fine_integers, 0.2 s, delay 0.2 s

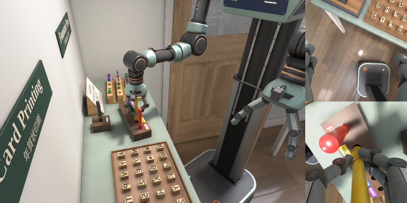R 482 -203 97, 1 -1 -100, 76 -65 1, 6, tips 0 -12 144, 12 11 145, -12 10 146. L 402 266 268, 37 0 -93, 0 -100 0, 126, tips 0 75 145, 12 -74 147, -12 -74 147. Base. Camera 850 393 625, -50 -66 -56, -80 60 0
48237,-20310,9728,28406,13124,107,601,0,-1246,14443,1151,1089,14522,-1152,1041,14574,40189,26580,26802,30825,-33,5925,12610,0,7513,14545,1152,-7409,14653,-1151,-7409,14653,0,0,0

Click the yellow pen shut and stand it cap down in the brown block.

48302,-20466,9644,28348,13251,91,0,0,-53,13922,1152,139,14184,-1151,224,14265,40189,26557,26805,30823,-31,5931,12610,0,7516,14543,1152,-7410,14652,-1151,-7410,14652,13,6,1
